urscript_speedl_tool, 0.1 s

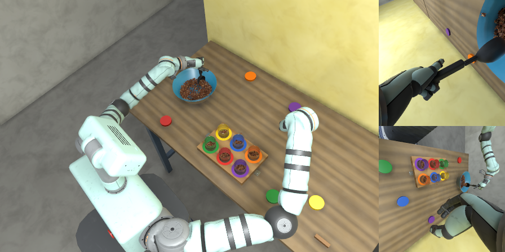R 247 964 576, 60 77 24, -74 41 53, 26, tips 13 20 104, 17 59 105, 4 59 105. L -82 1071 1074, 36 39 85, -92 4 38, 0, tips 55 -80 66, 19 -34 51, 4 -35 46. Base. Camera 1292, -11 83 54, 99 13 0

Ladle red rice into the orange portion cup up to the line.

speedl(in_tool([0.000, 0.000, 0.000, 0.00, 0.00, 0.00]), a=5) # right
rq_move(173) # right
set_thumb([0.000, 0.000, 0.000]) # right
set_index([0.000, 0.000, 0.000]) # right
set_middle([0.000, 0.000, 0.000]) # right
speedl(in_tool([-0.043, 0.087, 0.022, 0.32, 0.32, -0.79]), a=5) # left
rq_move(255) # left
set_thumb([0.000, 0.000, 0.000]) # left
set_index([0.000, 0.000, 0.000]) # left
set_middle([0.000, 0.000, 0.000]) # left
set_base([0.000, 0.000, 0.00])
